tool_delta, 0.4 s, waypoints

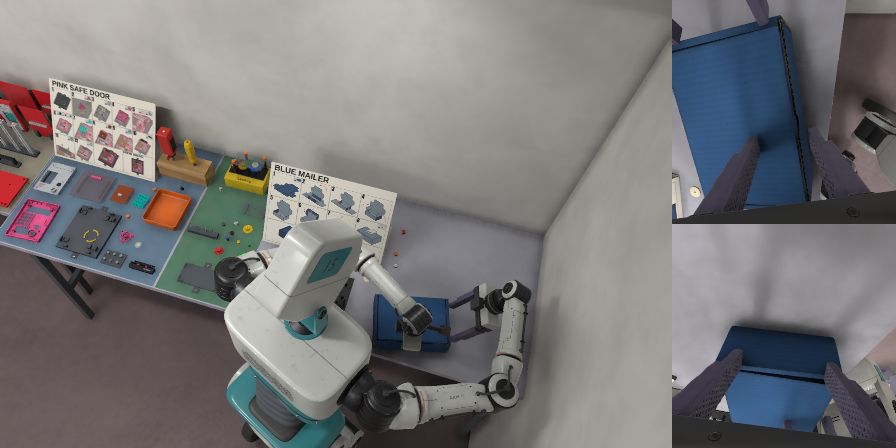R 393 1618 679, -50 86 4, -9 -1 -100, 100. L 242 1614 632, 2 98 21, -8 21 -97, 60. Base. Camera 1696, 2 84 54, 100 -2 0

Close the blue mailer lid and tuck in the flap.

R503501507501501500501 L480502509499499498499 B500500500
